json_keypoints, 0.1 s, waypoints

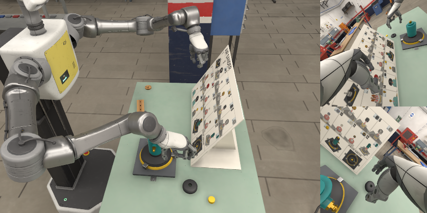R 678 -336 144, 1 1 -100, 98 18 2, 74, tips 11 7 134, 26 97 136, 7 96 135, -11 43 71. L 731 138 254, 0 0 -100, -54 84 0, 15, tips 16 -29 122, 18 -72 124, 7 -47 80, -11 -44 71. Base. Camera 729 -917 910, -13 74 -66, 99 14 -4
{"right": {"points": [676.2, -337.6, 263.5, 632.0, -345.0, 142.8, 723.9, -327.9, 144.3], "thumb": [11.4, 6.7, 134.1], "index": [25.5, 97.0, 135.7], "middle": [6.7, 96.0, 135.4], "ring": [-10.6, 43.2, 71.0]}, "left": {"points": [731.1, 138.0, 374.3, 721.8, 152.8, 254.3, 740.6, 123.7, 254.3], "thumb": [16.1, -28.7, 121.8], "index": [17.9, -72.4, 123.9], "middle": [6.9, -46.7, 80.0], "ring": [-10.8, -43.7, 71.3]}, "base": [0.0, 0.0, 0.000]}

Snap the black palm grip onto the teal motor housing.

{"right": {"points": [726.2, -383.4, 203.1, 682.6, -390.2, 81.8, 775.7, -373.3, 84.4], "thumb": [11.4, 4.8, 134.1], "index": [25.6, 96.8, 135.7], "middle": [6.8, 96.5, 135.4], "ring": [-10.6, 43.7, 71.1]}, "left": {"points": [731.0, 138.3, 374.1, 721.9, 152.3, 254.1, 740.5, 123.4, 254.2], "thumb": [16.2, -28.6, 121.8], "middle": [6.9, -46.8, 80.2], "ring": [-10.9, -43.9, 71.0]}, "base": [-0.3, 0.4, 0.000]}
